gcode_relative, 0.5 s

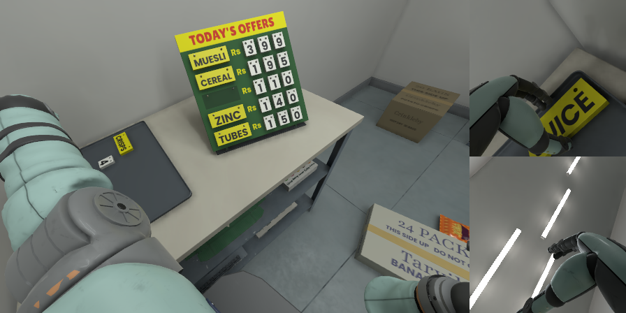R 289 -112 315, 15 44 88, 5 -90 44, 81, tips 13 -10 103, 18 89 104, 3 90 105. L 8 844 24, 0 0 -100, 97 -26 0, 52, tips 13 -7 104, 18 -72 105, 4 -72 105. Base. Head 39 42. Camera 139 56 482, 46 47 -76, 62 -78 -10

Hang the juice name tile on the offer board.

T2 G91 G1 X2.1 Y-0.5 Z-6.0 A0.0 B0.0 C0.0 S52.9
